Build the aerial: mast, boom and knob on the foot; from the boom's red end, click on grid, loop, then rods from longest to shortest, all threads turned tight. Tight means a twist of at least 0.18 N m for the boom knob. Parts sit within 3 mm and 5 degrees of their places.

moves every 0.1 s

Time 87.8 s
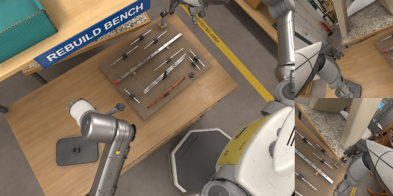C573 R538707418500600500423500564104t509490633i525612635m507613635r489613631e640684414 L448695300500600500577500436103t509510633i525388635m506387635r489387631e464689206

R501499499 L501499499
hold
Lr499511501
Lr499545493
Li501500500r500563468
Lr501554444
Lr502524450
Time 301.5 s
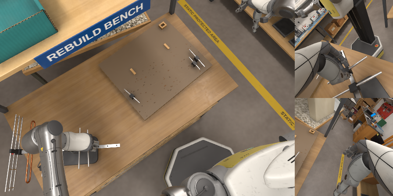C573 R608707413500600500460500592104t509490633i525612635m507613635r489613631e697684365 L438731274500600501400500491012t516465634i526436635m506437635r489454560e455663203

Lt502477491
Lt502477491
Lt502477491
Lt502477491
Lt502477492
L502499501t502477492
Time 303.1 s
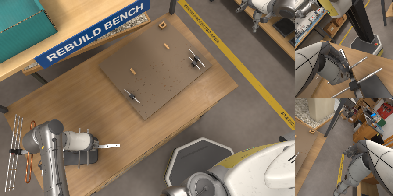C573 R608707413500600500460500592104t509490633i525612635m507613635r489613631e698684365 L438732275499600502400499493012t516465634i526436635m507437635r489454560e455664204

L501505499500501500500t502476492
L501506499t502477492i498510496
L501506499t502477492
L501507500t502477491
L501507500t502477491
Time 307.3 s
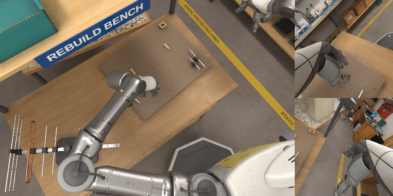C573 R608707413500600500460500592104t509490633i525612635m507613635r489613631e698684365 L502738337499600499405499468025t515470634i526429635m506428635r489457571e449667250

L540509537502496499500e509504547
L539509537502495500500e512503547
L540509537501495500500e515503548
L541509537501495500500e518504548
L540509537501495500500e521504547
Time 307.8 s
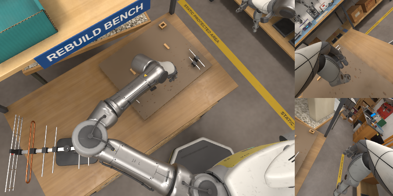C573 R609707413500600500460500592104t509490633i525612635m507613635r489613631e698684365 L523743357499600499408499460025t515470634i526429635m506428635r489457571e456669274

L540509537501495500500e524503546
L540508537502495500500e526503544
L540508537502496500500e529505544
L540509537501496500500e531507542
L539509537501495499500e534509542
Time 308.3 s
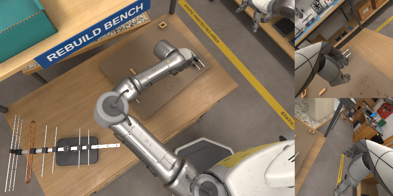C573 R609707413500600500460500592104t509490633i525612635m507613635r489613631e698684365 L542747374499600499411499453025t515470634i526429635m506428635r489457571e470670297

L539509537502495499500e536508539
L539509537502495500500
L538509536501495500500
L534507532501496500500
L526505524502497500500
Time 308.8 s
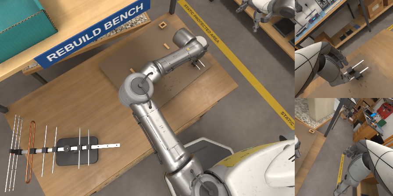C573 R609707413500600500460500592104t509490633i525612635m507613635r489613631e698684365 L563752395500600498416499446025t515470634i526429635m506428635r489457571e489675315

L516503514502498500500e520503513
L507501506e511502507
L501499501501499500500
hold
hold
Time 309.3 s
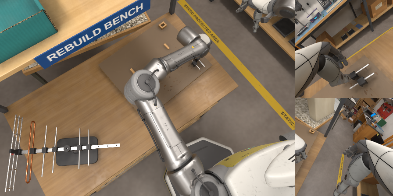C573 R609707413500600500460500592104t509490633i525612635m507613635r489613631e698684365 L566753398500600499417500444025t515470634i526429635m506428635r489457571e494675318

hold
hold
L499500498
L498500498
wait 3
L500506497501501500500t500498500i500501500m500502500
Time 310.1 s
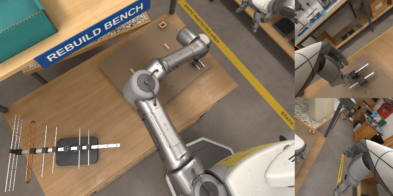C573 R609707413500600500460500592104t509490633i525612635m507613635r489613631e698684365 L565753398500600499417500444025t515470634i526429635m506428635r489457571e493675318

L500513497t500494499i499501500
L500519497t500499500i500500501m500501500
L499519498t500497499i500501500m500501499
L500517498t501490498i499505499m500505499r500500498
L500511499t500501501i500501500m500500501r500500501
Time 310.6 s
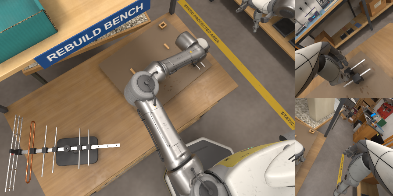C573 R609707413500600500460500592104t509490633i525612635m507613635r489613631e698684365 L565761397500600500416500445020t516466634i526430635m506431634r489457571e494681319

L500506499t499504501r500500501
Lt499508502
hold
Lt500501500
Lt501497500i500502500m500502500
L499499498t501493500i500505500m500506500
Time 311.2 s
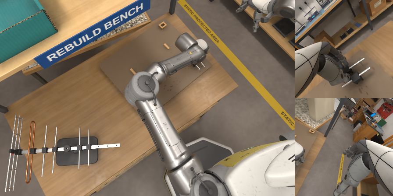C573 R609707413500600500460500592104t509490633i525612635m507613635r489613631e698684365 L565763397500600500416500445021t515468634i526431636m506431636r489457572e494682319

L499500498t501494500i500505500
Lt501494500i500506500m500506500
Lt501494498i499503499m500503498r500500499
Lt501485495i498507497m500507496r500500497
Lt503476490i498511495m500511494
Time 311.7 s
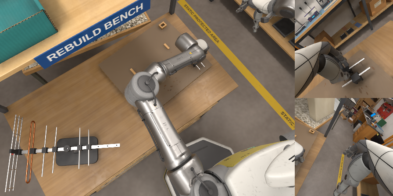C573 R609707413500600500460500592104t509490633i525612635m507613635r489613631e698684365 L565764397500600500416500445014t516464635i525434636m507435636r489457570e494682319

L500495498t503475490i498512495r500500497e503498502
L499488498t502476491i498513496m499512495r500500497e501494500
L496477495t502476491r500500497e496488496
L490470489500501500500t502476491r500500497e488485490
L480469478500503500500t502476491r500499497e477483482
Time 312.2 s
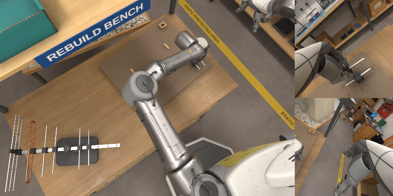C573 R609707413500600500460500592104t509490633i525612635m507613635r489613631e698684365 L564756395500600500416500446012t516463634i525434636m507435636r489456565e491676317

L470475468500504500500t502476491r500499497e468486475
L464482462500505500500t502476491r500499497e463490469
L461487459499505500500t502476491e462496466
L460489458499505500500t502476491r500499498e463498463
L460489458499506500500t502476491e465499461
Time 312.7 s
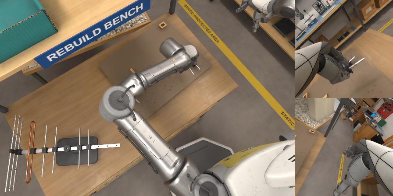C573 R609707413500600500460500592104t509490633i525612635m507613635r489613631e698684365 L548747379500600501412500452012t516463634i525434636m507435636r489455562e472669299

L460489458499506500500t502476491r500499499e468499460
L460489458499505500500t502476491r500499499e471500459
L460488458499505500500t502476491e473500456
L460489457498505500500t502476491e477500457
L460489458498506500500t502476491e480499456
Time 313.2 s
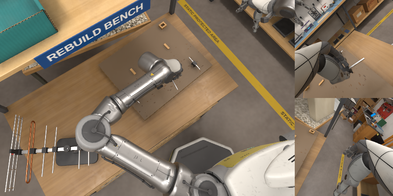C573 R609707413500600500460500592104t509490633i525612635m507613635r489613631e698684365 L525741356500600501408500461012t516463634i525434636m507435636r489454560e457668276

L460489458499506500500t502476491e482499454
L460489458499505500500t502477491e485499454
L460488458499505500500t502477491e488499454
L460488458498506500500t501477491e491499455
L461489458498506500500t501476491e495497458
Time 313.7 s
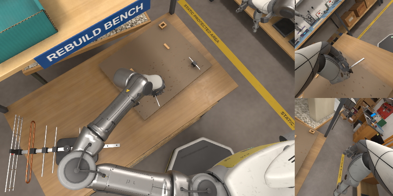C573 R608707413500600500460500592104t509490633i525612635m507613635r489613631e698684365 L505735334500600502405500470012t516463634i525434636m507435635r489454560e449666249

L461489458499505500500t501477491
L460489458499505500500t501477491
L460488458499505500500t501477491
L460488458498506500500t501477491
L461489459498506500500t501477491
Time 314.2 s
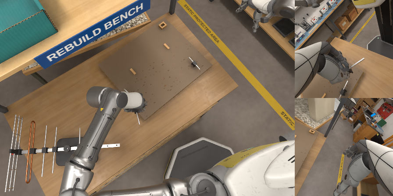C573 R608707413500600500460500592104t509490633i525612635m507613635r489613631e698684365 L484730313500600501402501479012t516463634i525434636m507435636r489454560e450665225

L460489459499505501500t501477491
L460489458499505501500t501477491
L461488458499505500500t501477491
L460488458499506500500t501477491
L460489459499506500500t501477491
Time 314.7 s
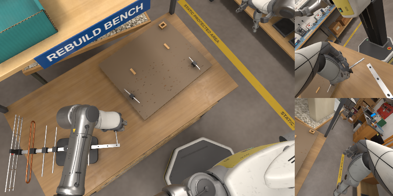C573 R608707413500600500460500592104t509490633i525612635m507613635r489613631e698684365 L464724292501600502401501488012t516463634i525434636m507435636r489454560e454663208

L462492461498505501500t501477491
L466498464498504501500t501477491
L475509473499503501500t501477491
L485519483499502500500t501477491
L493520491t501477491
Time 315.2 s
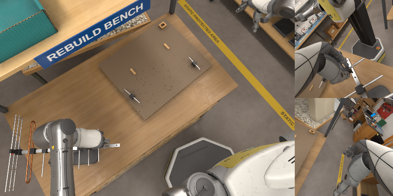C573 R608707413500600500460500592104t509490633i525612635m507613635r489613631e698684365 L449726276501600501400501495012t516463634i525434636m507435636r489454560e457662201

L498515497499501501500t500477491
L500507499t500477491
Lt500477491
L501499499t500477491
Lt500477491
Lt500477491
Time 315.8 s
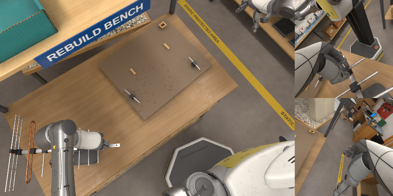C573 R608707413500600500460500592104t509490633i525612635m507613635r489613631e698684365 L448731275500600500400500496012t516463634i525434636m507435636r489454560e456663201

Lt500477491
L502499500t500477491
Lt500477491
Lt500477491
Lt500477491
Lt500477491
Lt500477491
L500499500t500477491
L498499502t500477491
L497501502500501500500t500477491
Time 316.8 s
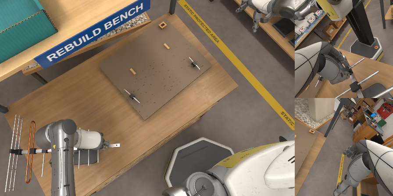C573 R608707413500600500460500592104t509490633i525612635m507613635r489613631e698684365 L448731276500600500400500496012t516463634i525434636m507435636r489454560e456663202

L498504501t500477491
L500505500t500477491
L501505499t499477491
L502506499t499477492
L502506499t499477492
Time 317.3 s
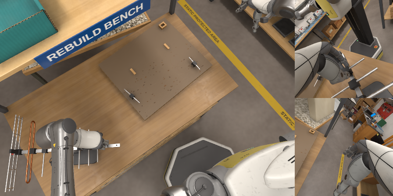C573 R608707413500600500460500592104t509490633i525612635m507613635r489613631e698684365 L447734276500600500400500497012t516463634i525434636m507435636r489454560e455664203

L501506500t499477491
L501507500t499477491
L501507500t499477492
L501509500t499477492
L500510500t499477492
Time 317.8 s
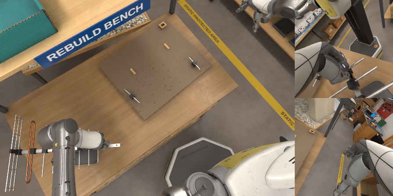C573 R609707413500600500460500592104t509490633i525612635m507613635r489613631e697684365 L447736276500600500400500496012t516464634i525435635m507436635r489454560e455664204

Lt499476492i499511496
L500505499t503475491
L500501499t503475491i498511496
L500497499t503475490
L501495499t503475490
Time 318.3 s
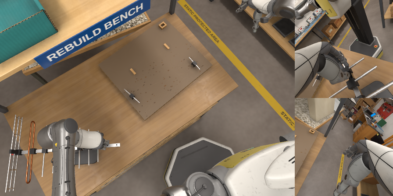C573 R608707413500600500460500592104t509490633i525612635m507613635r489613631e697684365 L447736277500600500400500496012t516464634i525435635m507436635r489454560e455664204

L501494499t503475491
Lt503475491
Lt503475491m499511495
Lt503475491
L502496499t503475491
L502497499t501487496i499506498m500506497
L502499500t500500499i501500500m501500500
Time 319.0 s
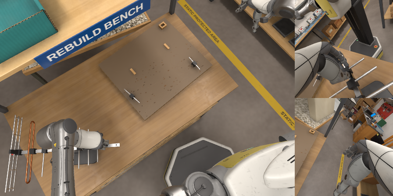C573 R608707413500600500460500592104t509490633i525612635m507613635r489613631e698684365 L447735276500600500400500497013t516465635i525435635m506436635r489454560e455664203

Lt500501500i500499500m500499500
L501499499
L501496499t500501500i499499500m500499500
L501492499i500499500m500499500
L501486499t499504500i500495500m500495500r500500501
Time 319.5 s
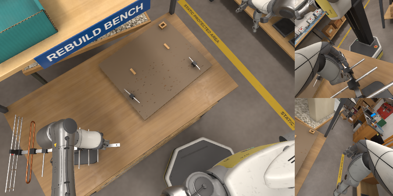C573 R608707413500600500460500592104t509490633i525612635m507613635r489613631e698684365 L447734276500600500400500497017t516467634i525433636m506434635r489454560e455664203

L501482499m500495500r500502505
L502479502500499500500t500502500i500497500r500503507
L504476506500498500500r500503507
L508480513500495500500r500501506
L513491523500492500500r500500504
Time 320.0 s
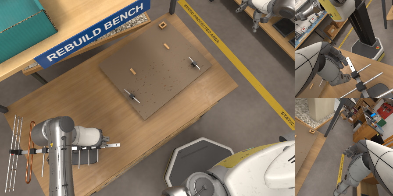C573 R608707413500600500460500592104t509490633i525612635m507613635r489613631e698684365 L449724279500600500400500493025t515470634i525429636m506429635r489457568e456663203

L517504532500489500500
L520514538500487500500r500500501
L522519541500485500500r500500501e492502523
L523521542501484500500
L523520542501484500500
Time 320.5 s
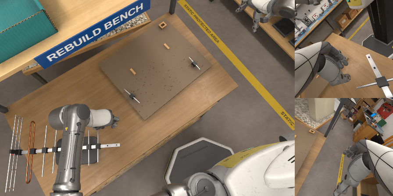C573 R608707413500600500460500592104t509490633i525612635m507613635r489613631e698684365 L458731299500600499405500470025t515470634i525429636m506429635r489457571e452664213

L523521541501485500500
L522521542502485500500
L523522542502484500500
L523522542501484500500
L523521542501485501500e496505533
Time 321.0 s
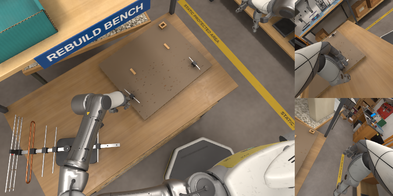C573 R608707413500600500460500592104t509490633i525612635m507613635r489613631e698684365 L470742321501600498417500445025t515470634i525429636m506429635r489457571e448668227

L522521542502485501500
L522520540502485501500
L519518534502487500500
L514513525502491500500
L508507514501494501500
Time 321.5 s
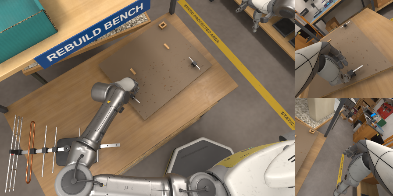C573 R608707413500600500460500592104t509490633i525612635m507613635r489613631e698684365 L479752340501600499431500427025t515470634i525429636m506429635r489457571e448671243

L504503505501497501500
hold
hold
hold
hold
hold
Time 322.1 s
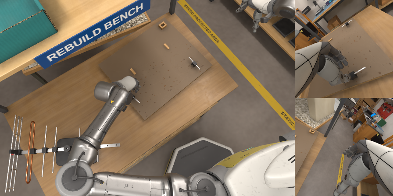C573 R608707413500600500460500592104t509490633i525612635m507613635r489613631e698684365 L480753342500600500433500425025t515470634i525429636m506429635r489457571e448671244

L500499498
hold
hold
L500500499
hold
L500500500
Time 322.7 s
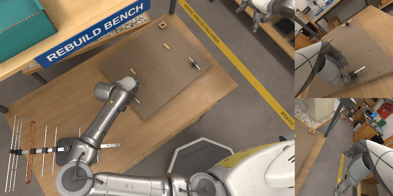C573 R608707413500600500460500592104t509490633i525612635m507613635r489613631e698684365 L480753341500600500433500425025t515470634i525429636m506429635r489457571e448671243

L500506501
L499514501501501500500
L499519500
L500520500
L501517499500500500500
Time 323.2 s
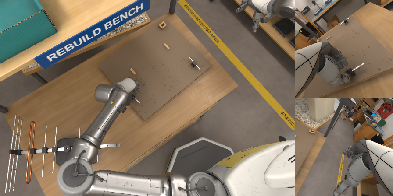C573 R608707413500600500460500592104t509490633i525612635m507613635r489613631e698684365 L479760342500600500433500426025t515470634i525429636m506429635r489457571e447675246

L501512499
L500506499
hold
hold
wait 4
L501498499
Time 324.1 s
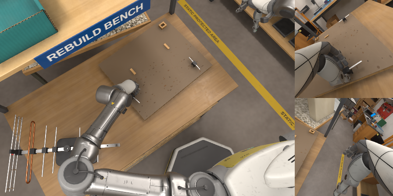C573 R608707413500600500460500592104t509490633i525612635m507613635r489613631e698684365 L479764342500600500433500426025t515470634i525429636m506429635r489457571e447676246

hold
hold
hold
L501501499t501496500i500504500m500504500
Lt501494500i500505500m500505500
L501501499i500505500m500505500
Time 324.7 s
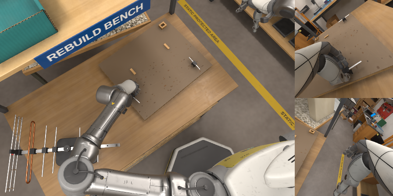C573 R608707413500600500460500592104t509490633i525612635m507613635r489613631e698684365 L479764342500600500433500426018t516467634i525432636m506432636r489457571e447677247

Lt501495500i500506500m500505500e501498505
Lt500500499i500506500m500505500
L500498500t501491497i500504498m500503498r500500499
L500494500t502481494i499507497m500507496r500500497
L500488498t503472490i498509496m500509495
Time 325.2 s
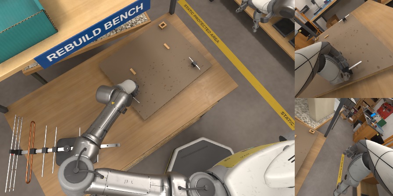C573 R608707413500600500460500592104t509490633i525612635m507613635r489613631e698684365 L479763342500600500433500426013t516465634i526435635m507435635r489457570e447675247

L498478491500503500500t503475491r500500497
L495471481500506500500t502476491i498512496m499511495r500500497
L491468468500510500500t502476491r500500497
L487469458500513500500t502476491r500500497
L485470452499515499500t502476491r500499497
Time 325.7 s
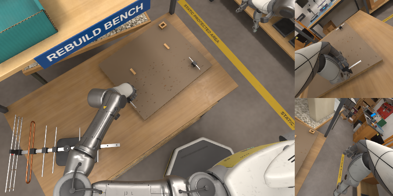C573 R608707413500600500460500592104t509490633i525612635m507613635r489613631e698684365 L476750331499600501424500435012t516464634i526435636m506435635r489457565e447670234

L484471451499516499500t502476491r500499497
L484471451499517500500t502476491r500499497
L484472451499516500500t502476491
L484472451498516500500t502476491r500499498
L484472451498516499500t502476491
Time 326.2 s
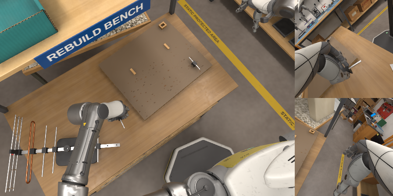C573 R608707413500600500460500592104t509490633i525612635m507613635r489613631e698684365 L467735305499600501409500459012t516464634i526435636m506435635r489455561e452665214

L484472451499516499500t502476491r500498499
L485472451499516500500t502476491
L486477454498515500500t502476491
L487485459498514500500t502476491
L490501469498511500500t502476491
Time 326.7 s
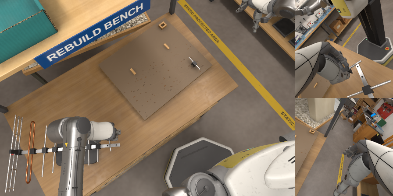C573 R608707413500600500460500592104t509490633i525612635m507613635r489613631e698684365 L460723282500600502401500485012t516464634i526435636m506435635r489453560e458662199

L494515481499507500500t502476491
L498519491t502477491
L500514496499501500500t502477491
L501507498t502477491
Lt502477491i498513495
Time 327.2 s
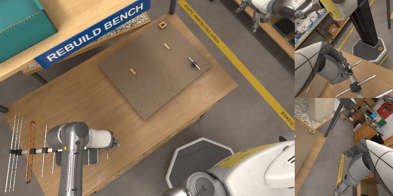C573 R608707413500600500460500592104t509490633i525612635m507613635r489613631e697684365 L458731277500600500400500491012t516463634i526435636m506435635r489453560e458662198

Lt502477491
Lt502477491
Lt502477491
L499499501499502501500t502477491
L498500501498504501500t502477491
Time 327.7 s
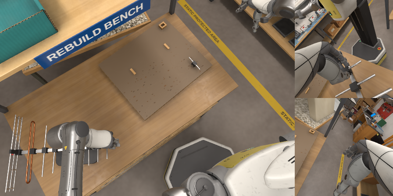C573 R608707413500600500460500592104t509490633i525612635m507613635r489613631e697684365 L457731277499600499400499493012t516464634i526435635m506435635r489453560e458662199

L499503501t502477491
L500505500t502477491
L501506499t502477491
L501506499t502477491
L501506499t502477491
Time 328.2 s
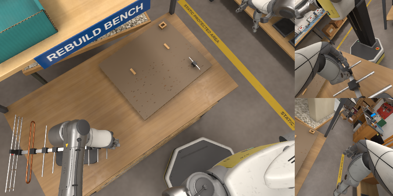C573 R608707413500600500460500592104t509490633i525612635m507613635r489613631e698684365 L457734277499600498400499495012t516464634i526435635m506435635r489453560e457663201

L500506500t502477491
L500507500t502477491
L500507499t502477492
L499507499t502477492
L498508500t502477492
